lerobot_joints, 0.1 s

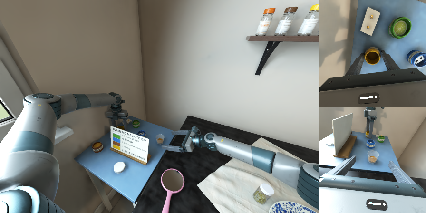R joints 76 8 -103 73 -32 21 -76, 639 254 57, 1 91 -41, 100 -1 0, 128. L joints 93 67 -112 75 96 -72 30, 590 622 20, 0 0 -100, 39 -92 0, 67. Torso joints 618. Base. Camera 135 46 618, 76 41 -51, 48 -88 0
{"right_j1.pos": 76.0, "right_j2.pos": 8.0, "right_j3.pos": -102.5, "right_j4.pos": 73.3, "right_j5.pos": -31.7, "right_j6.pos": 20.6, "right_j7.pos": -75.7, "right_grip.pos": 100, "left_j1.pos": 93.3, "left_j2.pos": 67.4, "left_j3.pos": -111.8, "left_j4.pos": 75.1, "left_j5.pos": 96.2, "left_j6.pos": -72.0, "left_j7.pos": 29.6, "left_grip.pos": 53, "t1.pos": 618.1, "forward.pos": 0.0, "left.pos": 0.0, "turn_left.pos": 0.0}

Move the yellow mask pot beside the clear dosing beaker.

{"right_j1.pos": 76.0, "right_j2.pos": 8.0, "right_j3.pos": -102.5, "right_j4.pos": 73.3, "right_j5.pos": -31.7, "right_j6.pos": 20.6, "right_j7.pos": -75.7, "right_grip.pos": 100, "left_j1.pos": 93.2, "left_j2.pos": 67.5, "left_j3.pos": -111.7, "left_j4.pos": 75.1, "left_j5.pos": 96.3, "left_j6.pos": -72.1, "left_j7.pos": 29.4, "left_grip.pos": 37, "t1.pos": 618.1, "forward.pos": -0.1, "left.pos": 0.0, "turn_left.pos": 0.0}
